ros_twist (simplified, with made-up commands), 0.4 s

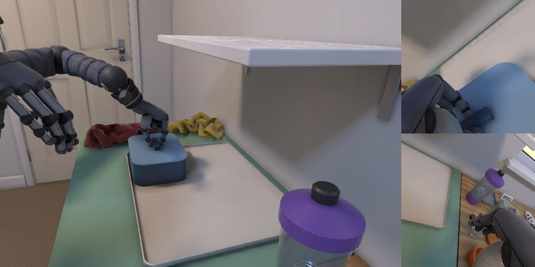R 368 5 257, 0 0 -100, 100 0 0, 96, tips 15 -12 123, 21 106 124, 4 106 125, -13 107 122, -28 104 102. L 467 396 89, 2 1 -100, -92 -39 -2, 6, tips 15 -29 124, 16 -57 125, 7 -45 63, -10 -43 56, -22 -42 51. Camera 633 -342 412, -4 93 -36, 100 6 3

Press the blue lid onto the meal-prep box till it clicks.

right_twist: {linear: {x: 0.011, y: 0.006, z: 0.001}, angular: {x: -0.01, y: 0.01, z: 0.00}}
right_gripper: {position: 0.096}
right_thumb: {thumb_x: 0.000, thumb_y: 0.000, thumb_z: 0.000}
right_index: {index_x: 0.000, index_y: 0.000, index_z: 0.000}
right_middle: {middle_x: 0.000, middle_y: 0.000, middle_z: 0.000}
right_ring: {ring_x: 0.000, ring_y: 0.000, ring_z: 0.000}
right_little: {little_x: 0.000, little_y: 0.000, little_z: 0.000}
left_twist: {linear: {x: 0.002, y: -0.002, z: 0.014}, angular: {x: 0.00, y: 0.00, z: 0.00}}
left_gripper: {position: 0.000}
left_thumb: {thumb_x: 0.000, thumb_y: 0.000, thumb_z: 0.000}
left_index: {index_x: 0.000, index_y: 0.000, index_z: 0.000}
left_middle: {middle_x: 0.000, middle_y: 0.000, middle_z: 0.000}
left_ring: {ring_x: 0.000, ring_y: 0.000, ring_z: 0.000}
left_little: {little_x: 0.000, little_y: 0.000, little_z: 0.000}
